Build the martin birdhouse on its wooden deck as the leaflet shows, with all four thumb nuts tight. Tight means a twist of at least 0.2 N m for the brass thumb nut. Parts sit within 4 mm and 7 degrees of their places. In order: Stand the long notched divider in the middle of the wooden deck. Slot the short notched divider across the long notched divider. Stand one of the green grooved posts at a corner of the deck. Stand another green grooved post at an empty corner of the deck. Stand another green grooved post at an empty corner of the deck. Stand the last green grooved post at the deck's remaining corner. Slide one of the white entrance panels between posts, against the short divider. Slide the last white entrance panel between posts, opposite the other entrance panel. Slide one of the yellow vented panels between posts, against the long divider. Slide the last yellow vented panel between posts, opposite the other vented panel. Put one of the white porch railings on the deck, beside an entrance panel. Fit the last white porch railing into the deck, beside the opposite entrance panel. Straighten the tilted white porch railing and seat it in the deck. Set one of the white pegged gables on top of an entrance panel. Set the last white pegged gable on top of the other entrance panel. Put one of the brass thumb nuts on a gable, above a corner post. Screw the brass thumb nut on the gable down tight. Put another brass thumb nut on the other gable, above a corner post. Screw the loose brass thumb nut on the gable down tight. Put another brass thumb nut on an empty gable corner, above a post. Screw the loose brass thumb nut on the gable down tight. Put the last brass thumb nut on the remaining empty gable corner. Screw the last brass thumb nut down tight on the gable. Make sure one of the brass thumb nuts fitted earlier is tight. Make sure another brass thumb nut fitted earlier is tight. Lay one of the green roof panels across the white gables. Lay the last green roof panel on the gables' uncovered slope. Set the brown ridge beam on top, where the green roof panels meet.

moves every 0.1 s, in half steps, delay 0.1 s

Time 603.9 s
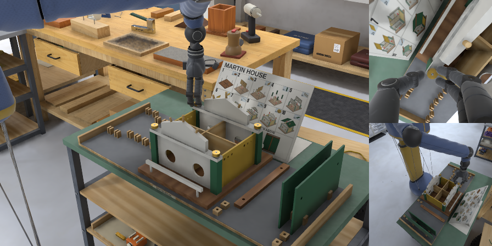C529 R504689650501600499478499402026t500475676i515523678m485523678e505556552

Rt500504500i500497500m500496500
Ri500496500m500495500
R496498501t500504500m500495500
Rt500505500i500501500m500495500
Rm500495500
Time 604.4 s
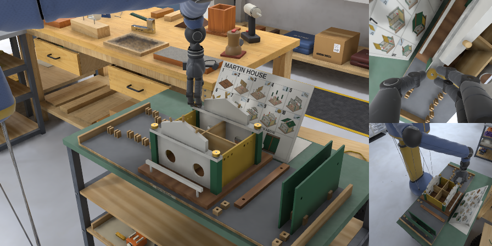C529 R504689650501600499478499402017t500480676i515522678m485518678e505556552

Rt500504500m500495500
Rt500504499i500496499m500497499
Rt500512495i500488497m500490496
R498498499500502500500t500518491i500484494m500485493
R498498499500514500500i500485495
R500496500500526500500t500518492i500485495m500485494
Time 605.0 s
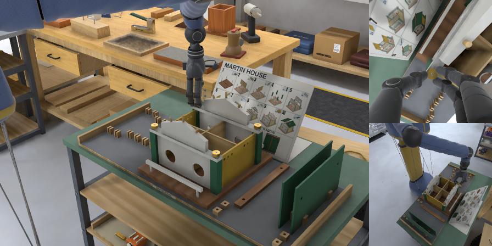C529 R504689650501600499474499404012t500483676i515520677m485515677e505556552

R500496500500532500500t500519492i500484495
R500496500501534498500t500522490i500482494m500484493
R499496497501534498500t500524489i500480493m500481492
R499496497500536500500t500525488i500480492
R499496497500536500500
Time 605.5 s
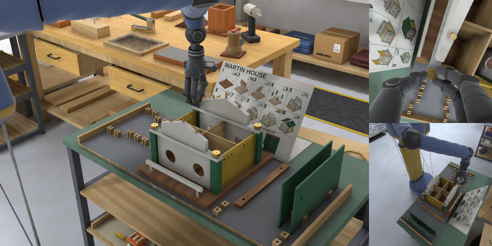C529 R505689650500600499446499416011t500483676i515520678m485514677e506560550

R499496497500534500500
R499496497500534500500e500510500
R499498497500532500500
R499498497500520500500
hold
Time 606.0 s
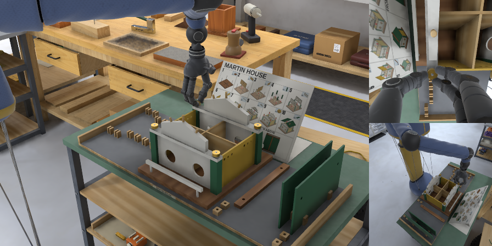C529 R505689650500600500425500434011t500483676i515519677m485515678e506562549

hold
Rt500519492i500486495m500485494
Rt500507497i500495498m500495498
Rt500499500i500501500m500501500
Rt500498500i500502500m500502500
R496498499t500497500i500503500m500502500
Rt500496500i500504500m500503500
Rt500494500i500506500m500508500
Ri500504500m500509500
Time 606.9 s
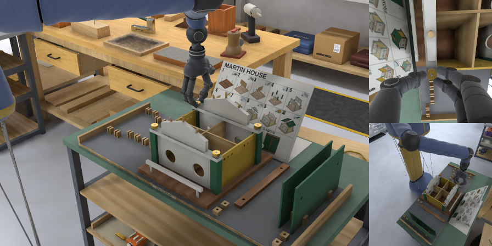C529 R505689650500600499425499434020t500478676i515523678m485519678e506562549

Ri500501500m500506500
Ri500499500m500502500
Rm500499500
hold
hold
R498486499
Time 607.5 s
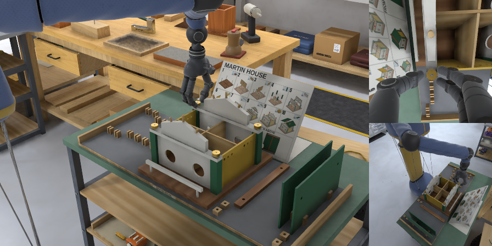C529 R505689650500600499425499434028t500474676i515525678m485525678e506562549

R494470498
R485452488501496498500
R475442476500490500500
R457446455500480500500
R440458436498472499500e508448458
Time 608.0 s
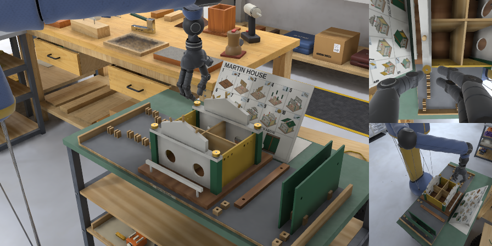C529 R500678644501600500430500428028t500474676i515525678m485524678e508555541

R434462430498470499500e506436460
R431462431499468502500e505452455
R431464431499468504500e507472450
R432466429497468503500e507480451
R434466430497470501500e504476453
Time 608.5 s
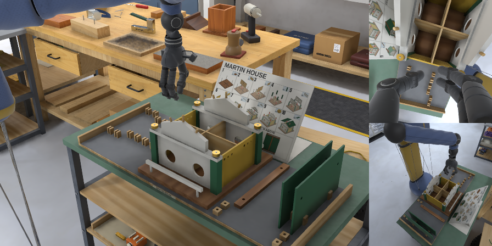C529 R482668624501600500455501411028t500474676i515525678m485524678e510542528

R434470430497470501500e503480455
R431488431497468501500e504492459
R435514437499470502500
R457552459497482501500
R484578486
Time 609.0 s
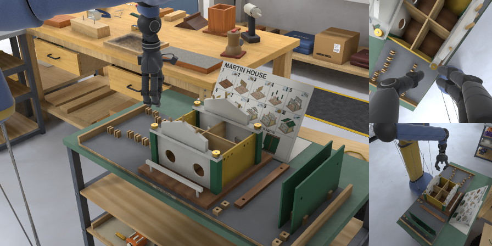C529 R467670607502600500479500402028t500474676i515525678m485524678e511542520

R496576501
R497554501e505550498
R496530499
R495516496
R494508498
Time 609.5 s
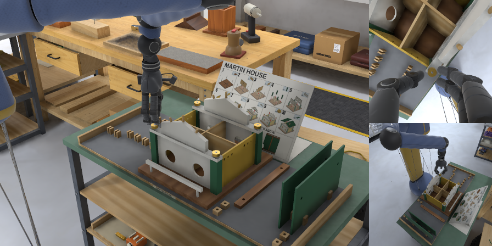C529 R467685607501600499479499402028t500474676i515525678m485524678e512553522

hold
R497500501
hold
R497498501
hold
hold
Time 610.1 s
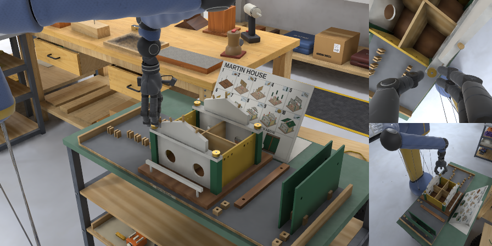C529 R467685607501600499479499402028t500474676i515525678m485524678e512553522

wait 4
R496504501t500501500i500499500
R496512501t500503500m500497500
R496514501t500501500m500499500
R496512501t500504499i500497500m500496499
R496508501t500499500i500499500m500501500
